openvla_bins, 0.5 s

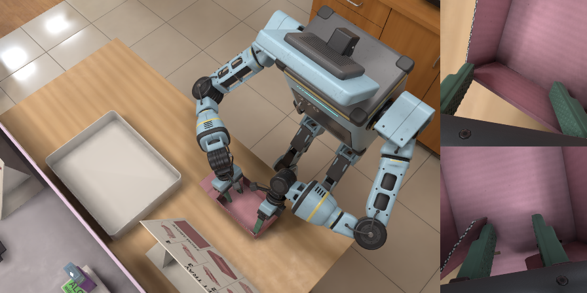R 53 183 1626, 27 68 68, -71 62 -33, 41. L 155 274 1536, -25 76 59, 58 -37 73, 85. Base. Camera 1519, -3 -50 -87

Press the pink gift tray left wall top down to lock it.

128 128 128 128 128 128 98 124 118 123 137 120 132 195 128 128 128
